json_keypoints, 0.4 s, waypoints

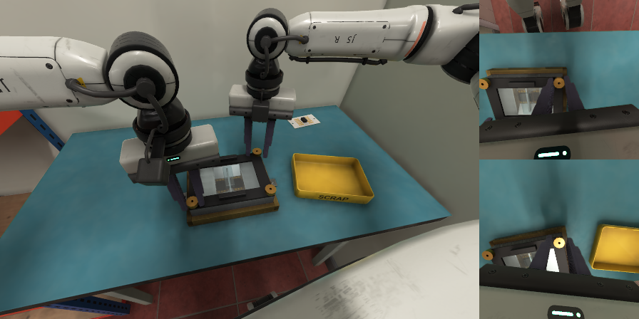R 449 -194 72, 0 0 -100, -49 -87 0, 34. L 362 -6 73, 0 0 -100, 5 100 0, 23. Base. Camera 145 -28 407, 64 -24 -73, -36 -93 0
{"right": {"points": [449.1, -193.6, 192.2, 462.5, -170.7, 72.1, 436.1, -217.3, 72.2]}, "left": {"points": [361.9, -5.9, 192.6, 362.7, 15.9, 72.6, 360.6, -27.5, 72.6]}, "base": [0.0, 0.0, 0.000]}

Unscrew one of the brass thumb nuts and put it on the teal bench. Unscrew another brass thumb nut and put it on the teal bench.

{"right": {"points": [449.1, -193.7, 192.6, 476.0, -189.5, 72.7, 423.2, -198.3, 72.5]}, "left": {"points": [361.3, -7.5, 192.7, 348.7, 4.7, 72.8, 373.8, -17.9, 72.6]}}
